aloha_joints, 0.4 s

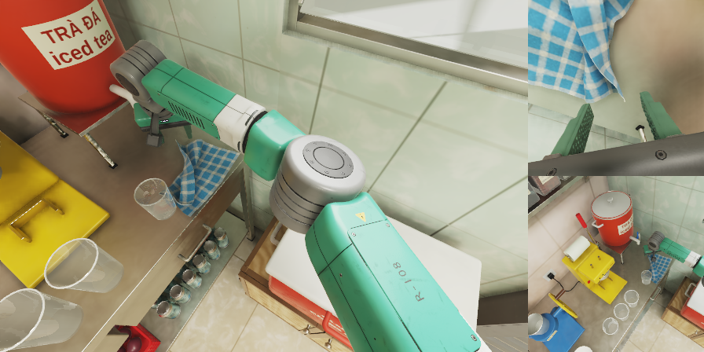R joints 47 83 -76 48 66 -83 43, 660 -312 877, 22 -16 -96, 68 73 4, 60. Torso joints 23. Base. Camera 237 -61 1326, 29 -48 -83, -85 -52 0
[0.823, 1.457, -1.322, 0.837, 1.159, -1.449, 0.744, 0.55, 0.023, 0.000, 0.000, 0.000]

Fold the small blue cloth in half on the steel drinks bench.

[0.796, 1.461, -1.315, 0.771, 1.158, -1.394, 0.586, 0.54, 0.023, 0.000, 0.000, 0.000]
